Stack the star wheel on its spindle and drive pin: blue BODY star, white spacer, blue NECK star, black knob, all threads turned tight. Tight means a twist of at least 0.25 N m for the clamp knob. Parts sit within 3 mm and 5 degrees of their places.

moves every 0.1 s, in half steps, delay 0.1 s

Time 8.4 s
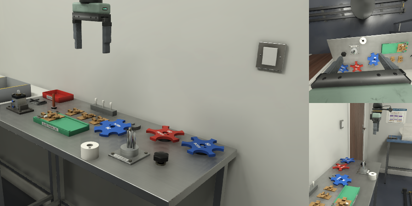C517 R456532475500600500421500561110e390483414

hold
B500495500
B500483500
B500468500
B500455500
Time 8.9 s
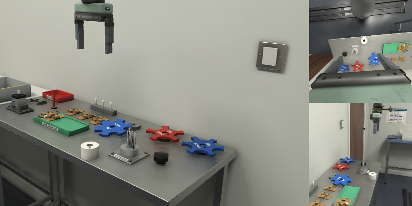C517 R460532472500600500421500561110e392483412

B500447500
B500445500
B500450500
B500460500
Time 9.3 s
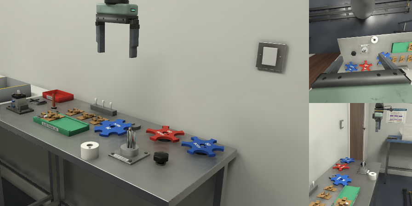C517 R480532456500600500421500561110e414483396

B500474500
B500490499
hold
hold
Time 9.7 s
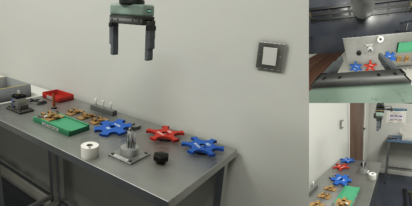C517 R486532452500600500421500561110e419483391

hold
hold
hold
R499530510500492500500
R499562521500480500500
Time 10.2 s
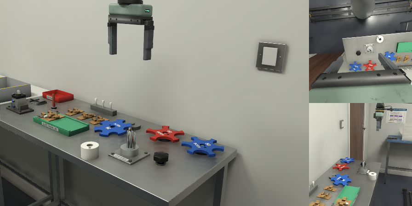C517 R485532452500600500421500561110e419483392

R501586530500460500500
R500596532500442500500
R498602533500434500500
R499604535500432500500
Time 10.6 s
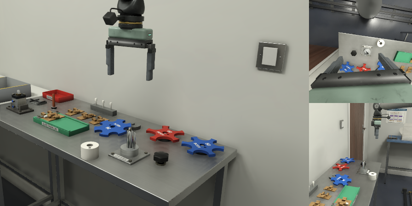C517 R485549458500600500407500536110e422484394

R499602540501430498500
R499596548503430499500
R498586558500432500500
R497576566500436500500
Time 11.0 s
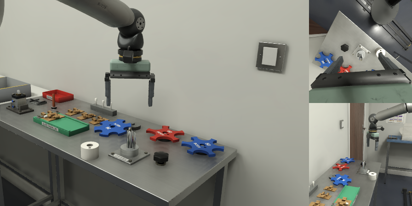C517 R485572467500600500401500483110e428487401

R496560568500450500500
R497542560501464498500
R497528547503480499500
R498516531502492501500
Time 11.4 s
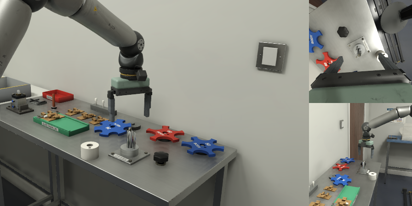C517 R484586483500600500417500445110e438495413

R501506515
hold
hold
hold
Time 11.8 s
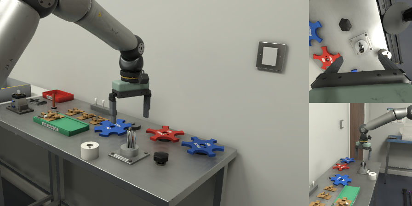C517 R484588486500600500418500443110e439496414

R525502508500496500460
R551504517500488500460
R573508522500476500460
R584508526500464500488
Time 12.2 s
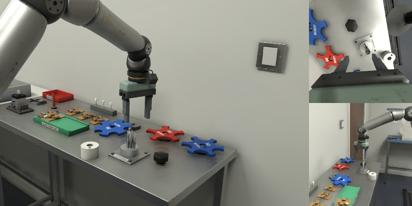C517 R492588488500600500422500438068e442499416

R590510528500458500500
R590514528500456500500
R588520527501456498500
R588526527501458498500
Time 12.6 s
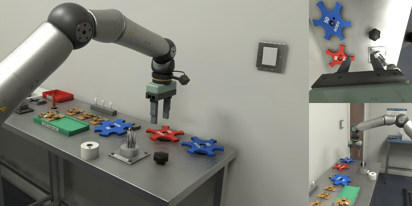C517 R511591494499600500446499416059e456512423

R582530527501460498500
R576534525501462498500
R559540519500472500500
R540542513502484501500
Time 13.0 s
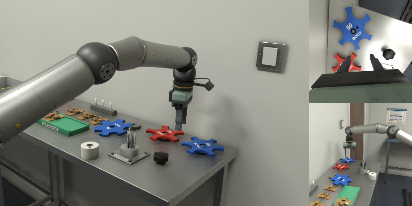C517 R529598500500600499473499404059e467533431

R522534509503492499500
R511526504
R504514501
hold
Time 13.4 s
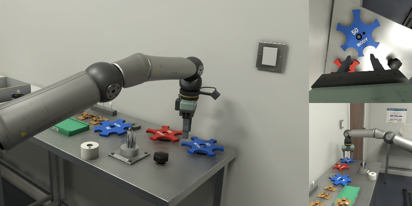C517 R533605501500600500478500402059e470546435

hold
hold
R500518500
R500536500
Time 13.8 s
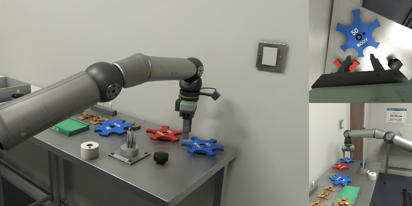C517 R533606501500600500478500403059e470545435

R500542500
R500536500
R500528500
R500522500
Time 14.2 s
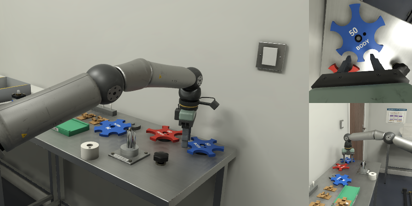C517 R533615501500600500478500403059e471547435

hold
hold
R500500500
hold
R500500500500498500460
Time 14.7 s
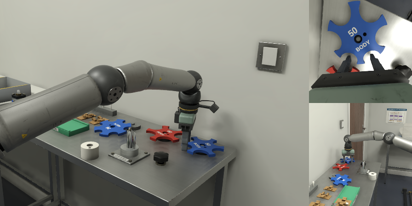C517 R533616501500600500478500403059e472547435

R500500500500498500460
R500500500500500500460
R500500500500500500490
R500496500500500500490
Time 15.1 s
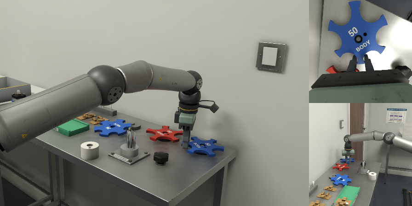C517 R533616501500600500478500402022e472547435

R500476500500502500490
R500452500
R500426500500498500500
R498408499500492500500
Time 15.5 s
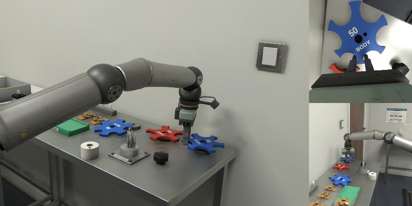C517 R533609501500600500478500402022e471545435

R485404493500486500500
R468414487500480500500
R449446481500478500500
R436478477498480499500
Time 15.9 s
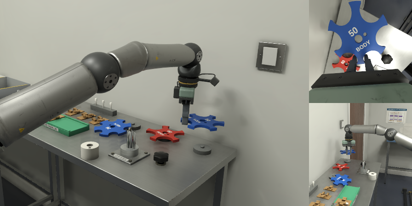C517 R529591500500600501488501401022e468537433

R425492471498480499500
R414496467500476500500
R406498465500474500500
R404500464500474500500
